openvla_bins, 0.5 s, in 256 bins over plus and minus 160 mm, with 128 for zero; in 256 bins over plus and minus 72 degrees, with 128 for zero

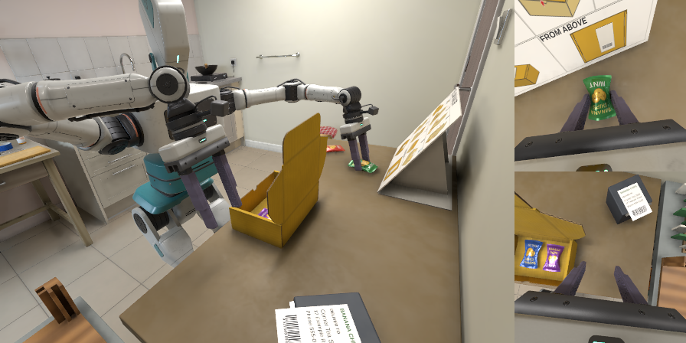R -69 82 513, 33 90 27, -55 42 -73, 69. L 400 -27 946, 27 94 22, -75 35 -56, 51. Camera 451, -7 -89 -45

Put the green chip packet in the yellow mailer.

128 128 128 128 128 128 137 127 116 122 128 128 128 101
